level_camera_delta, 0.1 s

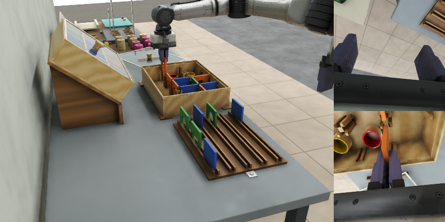R -23 409 1268, 0 100 0, -96 0 -29, 5. L 336 248 535, 0 100 0, -52 0 85, 94. Base. Camera 1330, -1 46 89, 100 2 0

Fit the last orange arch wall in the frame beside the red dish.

R500515500500500500495 L500500500 B500500500
